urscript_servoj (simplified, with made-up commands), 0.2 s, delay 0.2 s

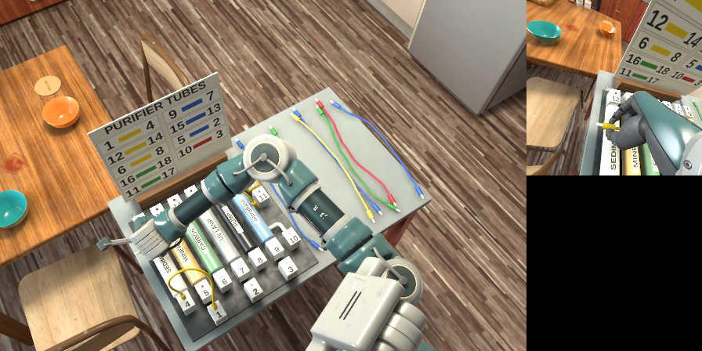R joints 102 21 -123 86 -109 66 -55, 642 -66 903, 5 22 -97, 67 -73 -14, 2, tips 15 33 124, 17 56 125, 6 45 63, -10 43 56, -22 42 51. Torso joints 689. Base. Camera 132 190 2092, 25 -43 -87, -87 -49 -1
servoj([1.7856, 0.3707, -2.1549, 1.4971, -1.9043, 1.1508, -0.9678])
rq_move(250)
set_thumb([0.015, 0.033, 0.124])
set_index([0.017, 0.056, 0.125])
set_middle([0.006, 0.045, 0.063])
set_ring([-0.010, 0.043, 0.056])
set_little([-0.022, 0.042, 0.051])
set_torso([0.689])
set_base([0.000, 0.000, 0.0000])

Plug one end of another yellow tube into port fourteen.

servoj([1.8019, 0.5026, -2.1145, 1.5775, -1.8885, 1.1607, -0.7241])
rq_move(254)
set_thumb([0.019, 0.045, 0.121])
set_index([0.018, 0.046, 0.122])
set_base([0.000, 0.000, -0.0001])
